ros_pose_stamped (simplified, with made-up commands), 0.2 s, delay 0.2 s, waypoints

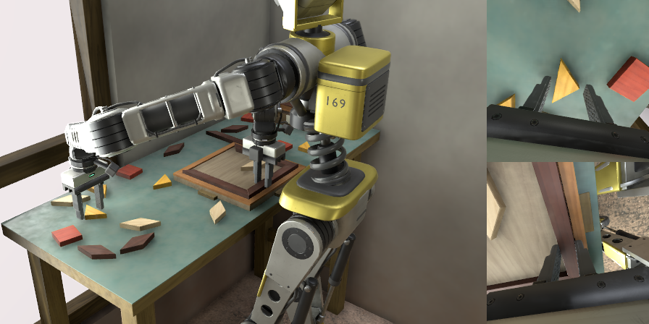R 182 -42 41, 0 0 -100, -100 9 0, 25. L 489 310 23, 0 1 -100, 5 100 1, 54. Base. Camera -510 1144 782, 48 -75 -45, -84 -54 1
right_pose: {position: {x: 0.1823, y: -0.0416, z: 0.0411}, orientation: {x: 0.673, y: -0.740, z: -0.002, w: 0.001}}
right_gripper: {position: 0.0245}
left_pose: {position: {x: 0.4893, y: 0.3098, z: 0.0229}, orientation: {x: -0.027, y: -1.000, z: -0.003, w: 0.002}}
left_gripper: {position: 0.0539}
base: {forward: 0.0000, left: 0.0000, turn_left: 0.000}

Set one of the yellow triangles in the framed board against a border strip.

right_pose: {position: {x: 0.1822, y: -0.0413, z: 0.0393}, orientation: {x: 0.671, y: -0.742, z: -0.002, w: 0.001}}
right_gripper: {position: 0.0003}
left_pose: {position: {x: 0.4892, y: 0.3096, z: 0.0234}, orientation: {x: -0.027, y: -1.000, z: -0.003, w: 0.001}}
base: {forward: 0.0003, left: 0.0001, turn_left: 0.000}
